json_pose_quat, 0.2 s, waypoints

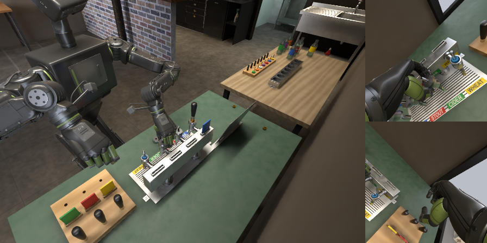R 480 -280 1138, 1 1 -100, 100 -2 1, 15, tips 17 26 106, 17 68 108, 6 43 74, -10 41 66, -22 39 59. L 503 -24 967, -1 0 -100, -92 39 1, 34, tips 17 -22 124, 24 -72 125, 6 -69 124, -10 -40 64, -21 -39 57. Base. Camera 817 -446 1590, -34 64 -69, 87 49 3
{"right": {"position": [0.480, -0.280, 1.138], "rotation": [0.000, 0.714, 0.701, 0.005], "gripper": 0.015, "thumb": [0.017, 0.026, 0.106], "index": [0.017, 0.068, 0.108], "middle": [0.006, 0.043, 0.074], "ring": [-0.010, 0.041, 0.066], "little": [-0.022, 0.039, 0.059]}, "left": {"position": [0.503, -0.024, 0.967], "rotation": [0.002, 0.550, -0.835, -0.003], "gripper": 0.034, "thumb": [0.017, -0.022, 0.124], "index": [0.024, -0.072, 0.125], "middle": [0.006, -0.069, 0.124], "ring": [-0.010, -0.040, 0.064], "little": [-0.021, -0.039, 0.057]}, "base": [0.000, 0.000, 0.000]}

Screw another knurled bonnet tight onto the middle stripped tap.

{"right": {"position": [0.481, -0.282, 1.137], "rotation": [0.000, 0.714, 0.700, 0.004], "thumb": [0.017, 0.025, 0.107], "middle": [0.006, 0.044, 0.073]}, "left": {"position": [0.504, -0.025, 0.968], "rotation": [0.003, 0.358, -0.934, 0.001], "gripper": 0.019, "thumb": [0.016, -0.036, 0.121], "index": [0.023, -0.060, 0.123], "middle": [0.006, -0.062, 0.122], "ring": [-0.010, -0.040, 0.061], "little": [-0.020, -0.040, 0.055]}}
